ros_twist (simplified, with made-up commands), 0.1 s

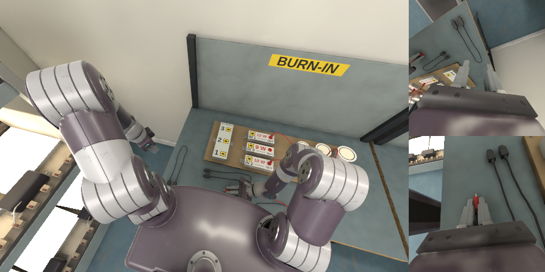R 252 -56 18, -2 72 -70, 100 3 0, 12. L 286 328 265, 17 -12 -98, 57 82 0, 36. Base. Camera 8 18 893, 52 14 -84, 25 -97 0

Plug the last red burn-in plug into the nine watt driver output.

right_twist: {linear: {x: 0.008, y: -0.005, z: 0.104}, angular: {x: 0.00, y: 0.00, z: 0.00}}
right_gripper: {position: 0.000}
left_twist: {linear: {x: 0.000, y: 0.000, z: 0.000}, angular: {x: 0.00, y: 0.00, z: 0.00}}
left_gripper: {position: 0.036}
cmd_vel: {linear: {x: 0.000, y: 0.000}, angular: {z: 0.00}}
